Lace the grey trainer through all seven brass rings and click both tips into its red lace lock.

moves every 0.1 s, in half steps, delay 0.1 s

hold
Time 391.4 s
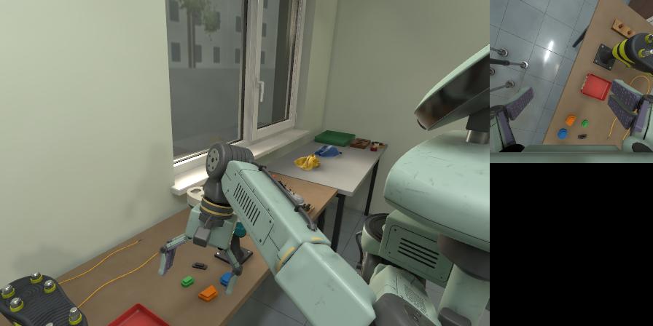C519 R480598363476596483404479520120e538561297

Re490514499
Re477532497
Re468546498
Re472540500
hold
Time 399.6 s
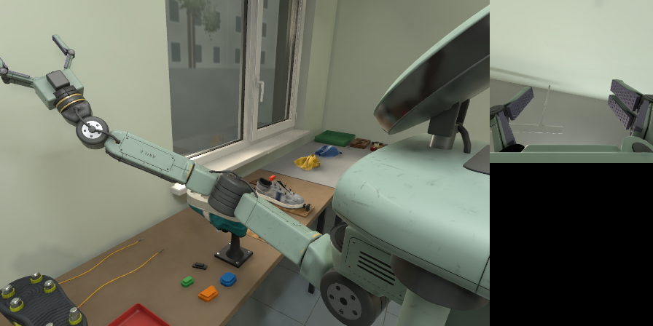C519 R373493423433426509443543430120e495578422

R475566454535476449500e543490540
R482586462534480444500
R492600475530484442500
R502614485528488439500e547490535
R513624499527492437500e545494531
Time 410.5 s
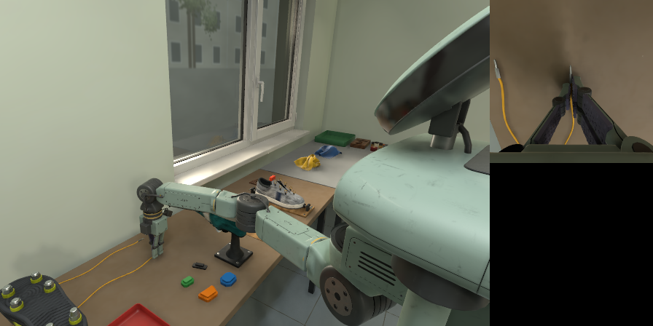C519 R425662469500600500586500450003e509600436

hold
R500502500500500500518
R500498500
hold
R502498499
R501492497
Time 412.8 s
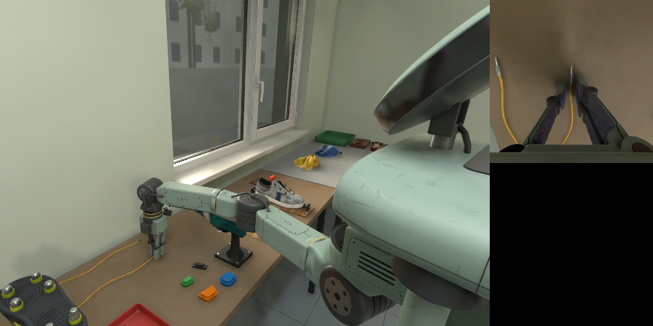C519 R425661469500600500588500453016e509600436

R498510501
hold
hold
hold
hold
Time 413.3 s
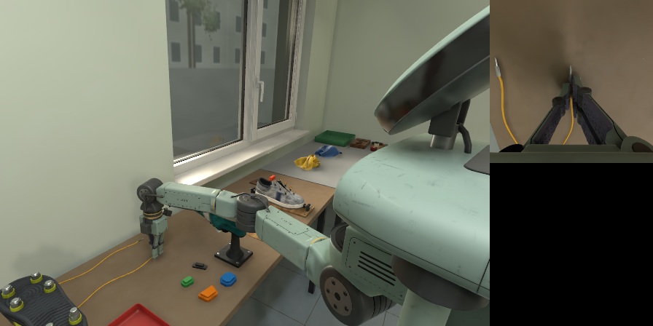C519 R425662469500600500588500452003e509600436

hold
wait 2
R500502500500500500518
R500498500
hold
R500496500
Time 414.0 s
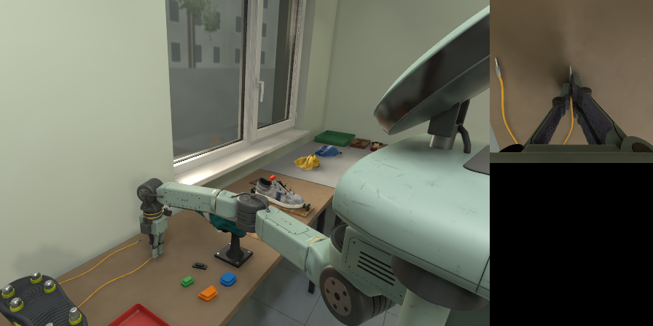C519 R425662469500600500588500452003e509600436

R499490498
R498482497
R497480495
R498484497
R499492498
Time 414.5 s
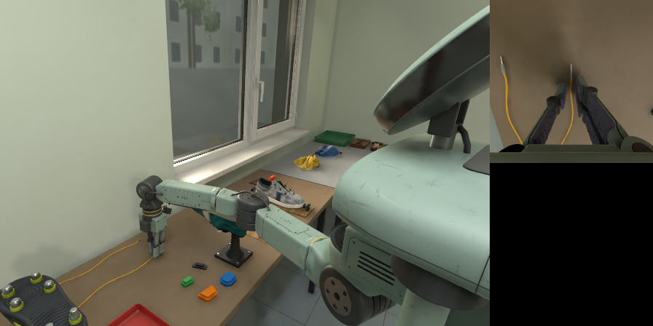C519 R424658468500600500588500452021e509598436

R499496498
R500496500
hold
hold
hold
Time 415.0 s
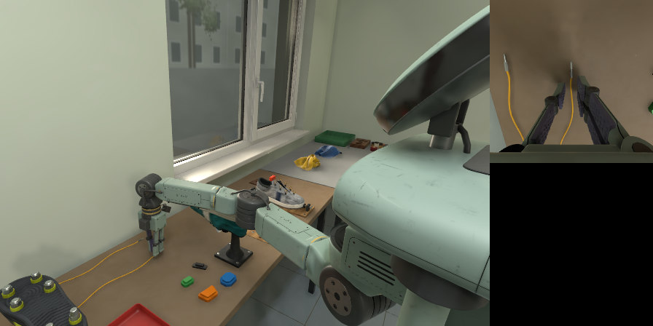C519 R424657468500600500588500452021e509598436

R501510502500496500497
R503518505500492500500
R503522505
R502520503
R500514500
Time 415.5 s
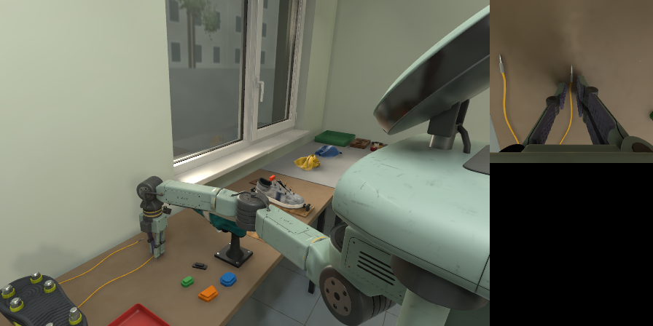C519 R425661469500600500590500456018e509600436

R500506500500500500482
R499504498
R499506498
hold
R498504501
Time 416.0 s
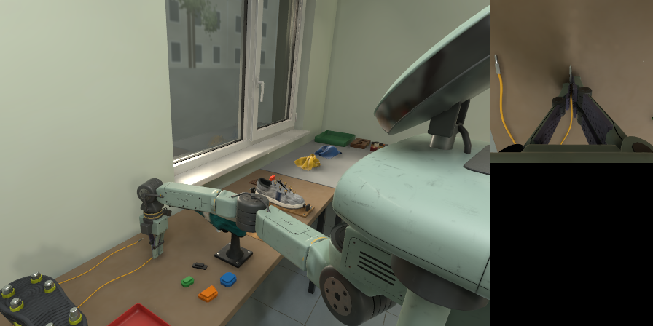C519 R425662469500600500590500456003e509600436

hold
hold
R500504500
hold
hold
hold
